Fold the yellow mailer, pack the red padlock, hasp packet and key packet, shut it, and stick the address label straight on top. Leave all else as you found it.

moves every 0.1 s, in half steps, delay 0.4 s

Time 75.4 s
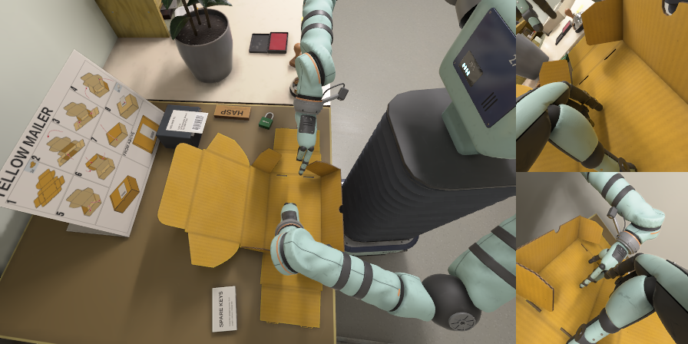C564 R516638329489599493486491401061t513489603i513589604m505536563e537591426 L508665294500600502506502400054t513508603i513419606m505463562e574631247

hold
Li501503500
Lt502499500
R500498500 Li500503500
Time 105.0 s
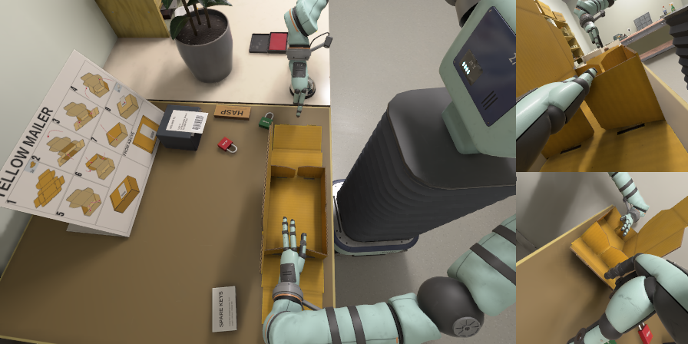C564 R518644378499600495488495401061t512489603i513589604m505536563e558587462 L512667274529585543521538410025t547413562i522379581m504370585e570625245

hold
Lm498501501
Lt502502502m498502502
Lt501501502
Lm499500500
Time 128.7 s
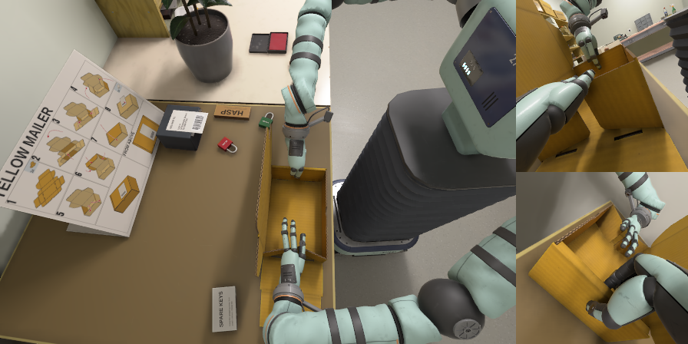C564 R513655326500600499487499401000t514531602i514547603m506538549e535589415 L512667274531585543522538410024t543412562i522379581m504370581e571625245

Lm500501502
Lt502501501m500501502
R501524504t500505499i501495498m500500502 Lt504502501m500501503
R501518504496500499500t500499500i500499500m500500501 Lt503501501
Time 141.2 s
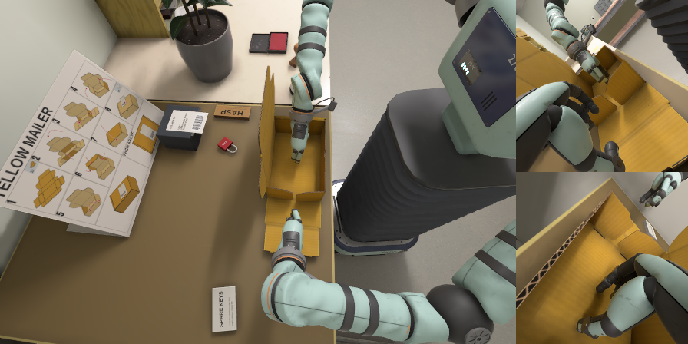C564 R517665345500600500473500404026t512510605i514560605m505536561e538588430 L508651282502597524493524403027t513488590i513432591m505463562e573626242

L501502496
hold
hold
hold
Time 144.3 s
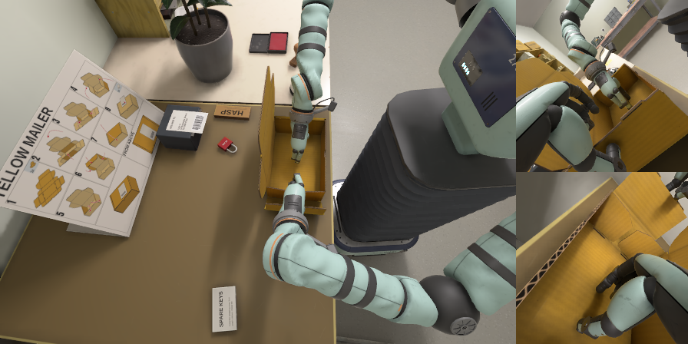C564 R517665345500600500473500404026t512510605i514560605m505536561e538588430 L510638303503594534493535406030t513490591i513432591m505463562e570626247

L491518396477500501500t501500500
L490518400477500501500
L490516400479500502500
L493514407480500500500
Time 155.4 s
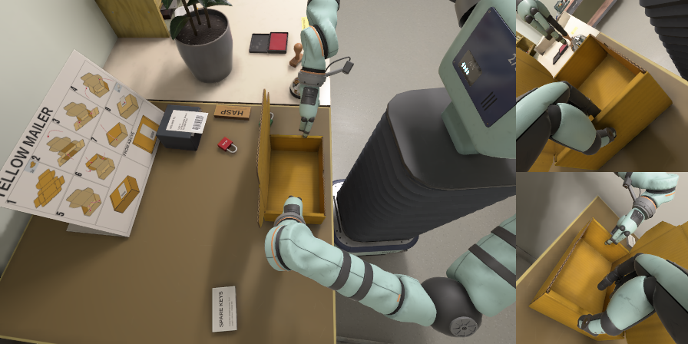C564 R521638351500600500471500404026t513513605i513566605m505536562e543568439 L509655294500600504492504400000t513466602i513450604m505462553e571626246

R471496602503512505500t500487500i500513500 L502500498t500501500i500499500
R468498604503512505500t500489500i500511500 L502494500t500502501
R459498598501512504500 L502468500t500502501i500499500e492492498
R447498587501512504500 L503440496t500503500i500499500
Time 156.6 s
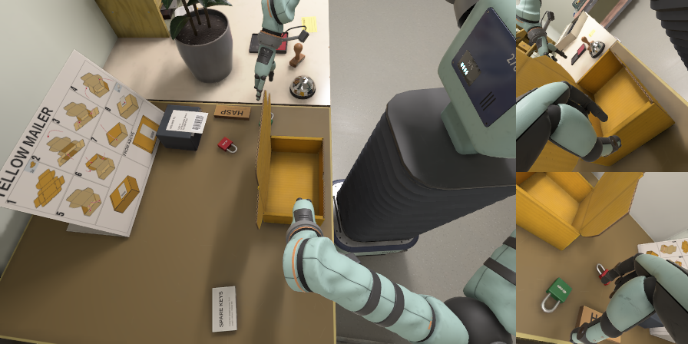C564 R490638387495600504452501413046t513499605i513579606m505536562e553570456 L514640287498599511505511401015t512479604i513440605m505462557e576622237

R436512413502512502500 Lm500500501
R439522418500512502500
R459550440500508502500 Lm500501501
R483574466499504504500e493556435
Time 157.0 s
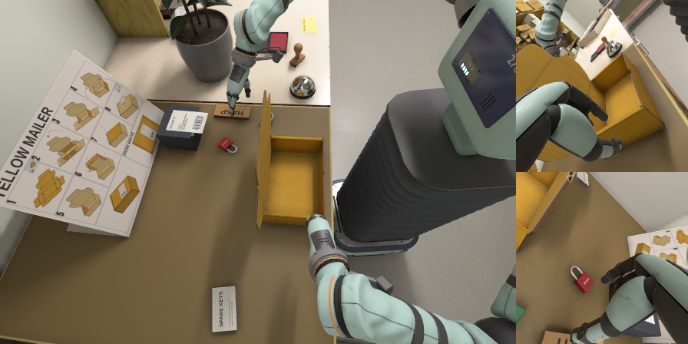C564 R473641373496600504444501417046t513499605i513579606m505536562e542575439 L519636279496598520518521404018t512481604i513440606m505462560e587623231

R497554487499502504500
R503518496 Lm500500501
L504496503
Lm500500501
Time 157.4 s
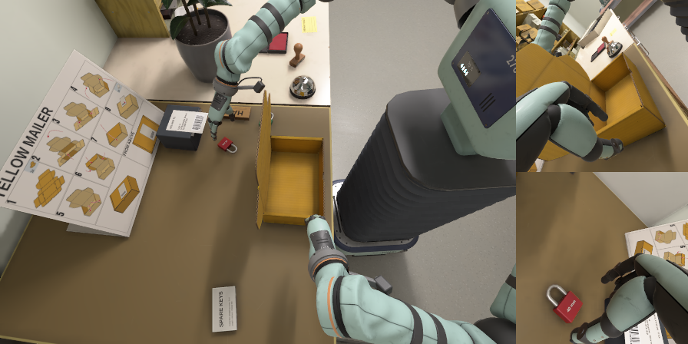C564 R462649358496600505438502421046t513499605i513579606m505536562e535584417 L519636279496598520518521404018t512481604i513440606m505463561e587623231

hold
hold
R500516498t500504500i500496500
R499536496
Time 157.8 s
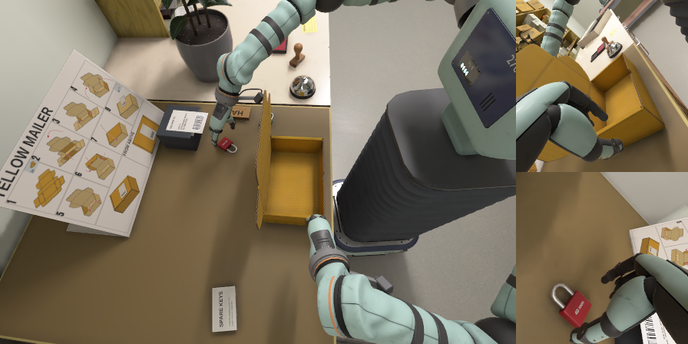C564 R461654357495600505438501422046t513499605i513579606m505536562e535588413 L519636280496598520518520404017t512481604i513440606m505463562e588623230

R501536496i500496500
R502528498t500503500i500496500
R504524503t500503500i500496500
R504520503i500496500
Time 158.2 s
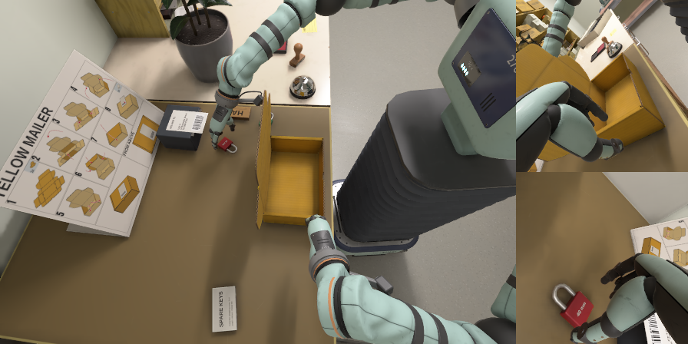C564 R461657356495600505438501422043t513501605i513577606m505536562e535590412 L519636279496598520518521404017t512481604i513440606m505463562e588623230

R504512503t500503500i500496500
Rt500503500i500496500
Rt500503500i500496500
Rt500503500i500496500
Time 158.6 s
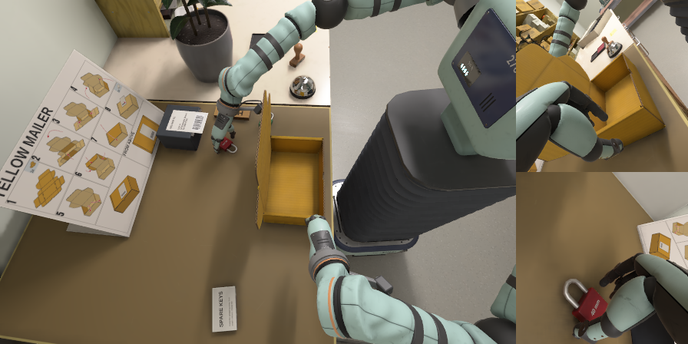C564 R461664356495600505438501422037t513505605i513572606m505536562e536596409 L519636280496598520518521404017t512481604i513440606m505463562e588623230

Rt500503500i500495500
Rt500503500i500495500
Rt500504500i500495500
Rt500504500i500494500
Rt500504500i500494500
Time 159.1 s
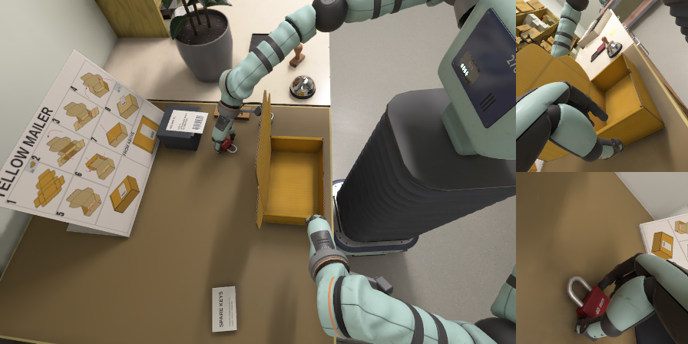C564 R461665356495600505438501422031t513508605i513567606m505536562e536598408 L519636280496598520518521404017t512481604i513440606m505463562e588623230

Rt500501500i500498500
Rt501511498i501490497m500500499
Rt501521495i502480493m500500497
Rt502528492i504474490
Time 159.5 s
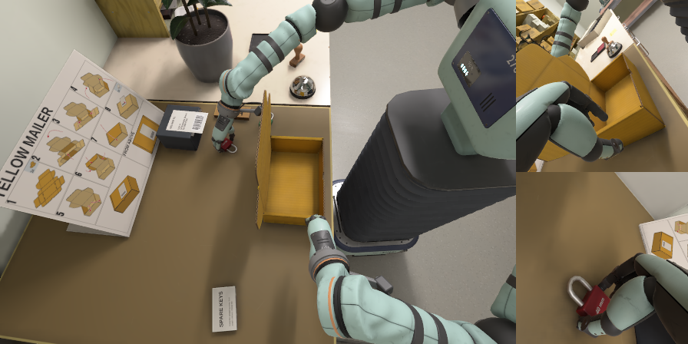C564 R461665356495600505438501422024t513512605i513561606m505536562e536597408 L519636280496598520518521404017t512481604i513440606m505463562e588623230

Rm500500497
Rt502528492i501473490m500500497
Rt505527492
R505496503t509526493i492474489m500500497
Rt512526492i493473488
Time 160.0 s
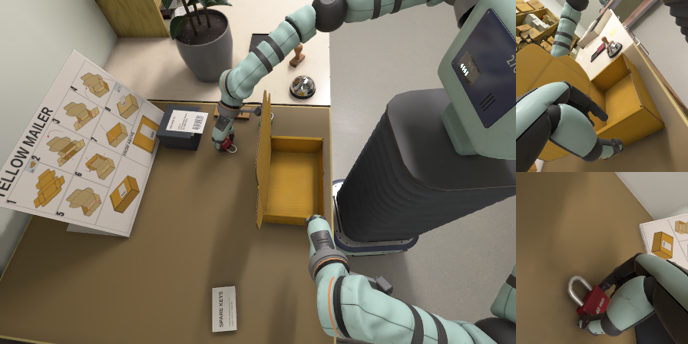C564 R460665356495600505438501422021t513514604i515559605m505537560e536598408 L519636280496598520518521404017t512481604i513440606m505463562e588623230

hold
Rt511527492i497473488m500500498
Ri502474490
Rt502528492i504475491m500501498
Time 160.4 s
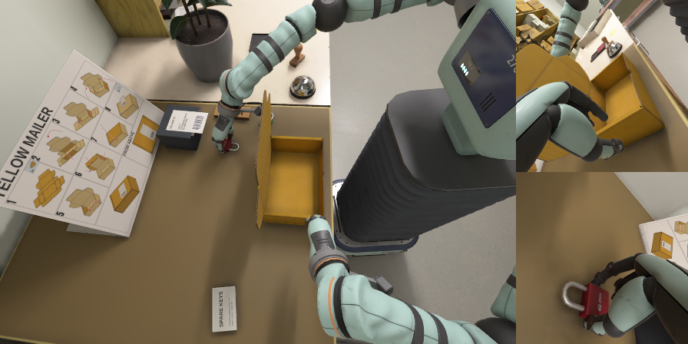C564 R461665356495600505438501422018t507516604i524557606m505537557e536597408 L519636279496598520518521404017t512481604i513440606m505463562e588623230

R505482503t498528492
R504456503
R504428503i499473489
R504406501
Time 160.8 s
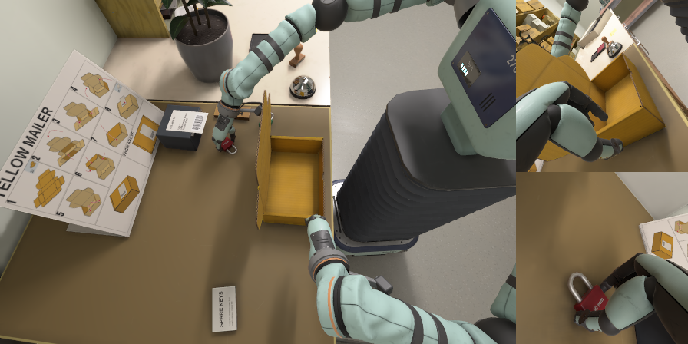C564 R461665356495600505438501422021t520514604i512558605m505537554e536597408 L519636280496598520518521404017t512481604i513440606m505463562e588623230

R512400511500498500500e496434530
R523406525500496500500e501432545
R540430545500492500500e511446568
R556466567500488498500e523470588
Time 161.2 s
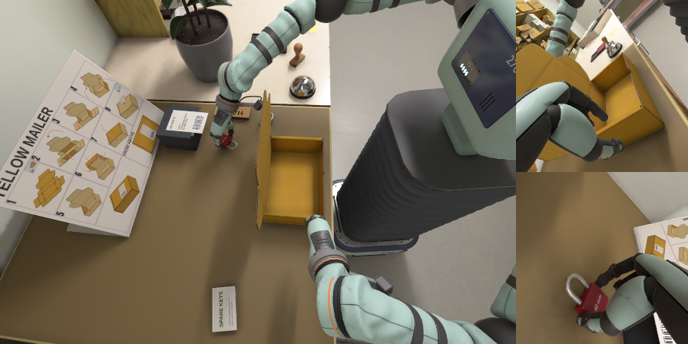C564 R461660356495600505438501422021t516515604i520559606m505538553e535591412 L519636280496598520518521404017t512481604i513440606m505463562e588623230

R565488581498488498500e531480596
R570496586498486498500
R573498581500486498500
R579500572500486498500
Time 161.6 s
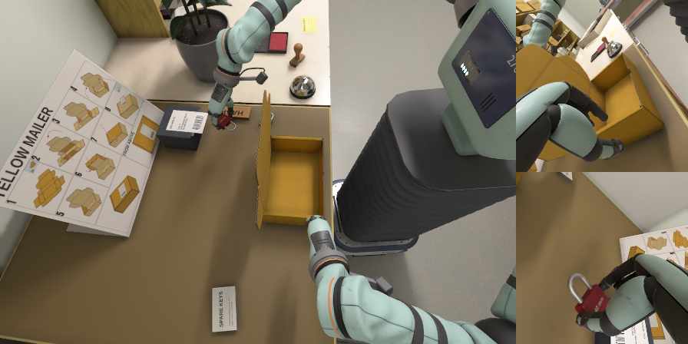C564 R465639361494600505440500420021t516515604i514559606m505538553e536577423 L519636279496598520518521404017t512481604i513440606m505463562e588623230

R589498555500484498500
R599498535500484498500
R603498513500486498500e543480548
R606500493500486498500t500527492e534480532
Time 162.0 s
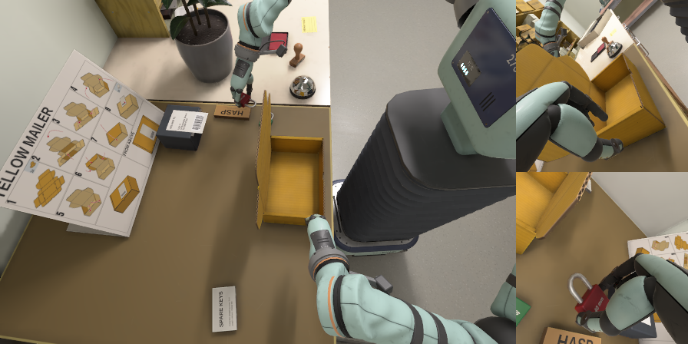C564 R477637376494600504447500415021t516515604i514559606m505538553e545573444 L519636280496598520518521404017t512481604i513440606m505463562e588623231

R600500472500484498500e518486514
R588500451500484498500e499488496
R566502430500484498500
R537504410500484498500
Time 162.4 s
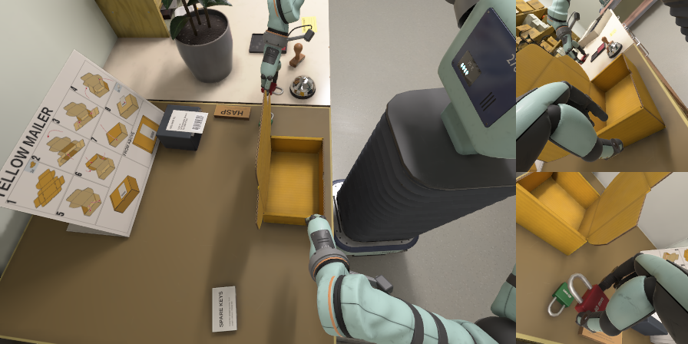C564 R500637386493600503458500409021t516515604i514559606m505538553e556569459 L519636280496598520518521404017t512481604i513440606m505463562e588623231

R515500397498484500500
R502502394498486500500
R495502397500486500500
R494502399500486500500
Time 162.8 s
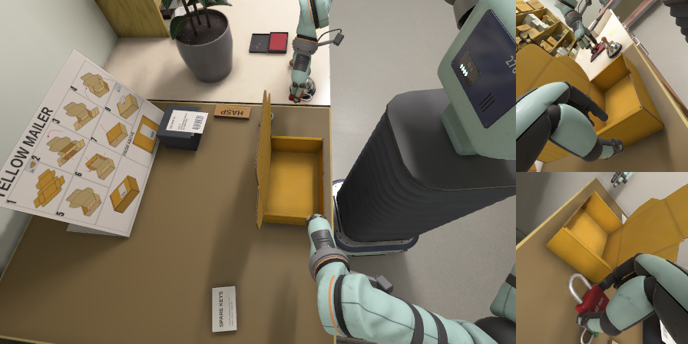C564 R518638376493600503468501405021t516515604i514559606m505538553e556567458 L519636280496598520518520404017t512481604i513440606m505463562e587624230

R494502399498488500500t499527492
R492502398498488502500
R494500421498490502500
R499498463
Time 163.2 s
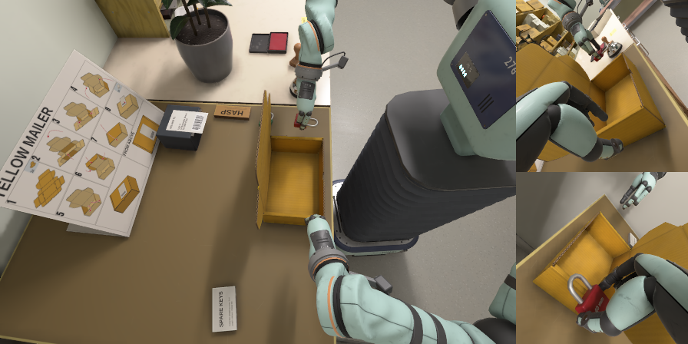C564 R518639354494600503479501402021t516515604i514559606m505538553e543569441 L519636280496598520518520404017t512481604i513440606m505463562e587623230

R501498494
hold
hold
hold
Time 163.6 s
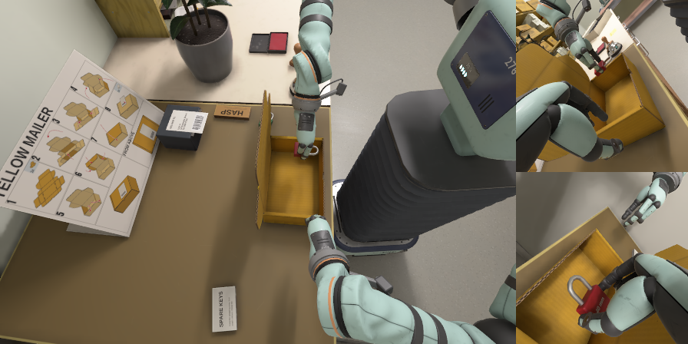C564 R517640333494600502488501401021t513515604i514559606m505538553e536573423 L519636279496598520518520404017t512481604i513440606m505463562e587623230

hold
R500498500t503527493
hold
R502496502
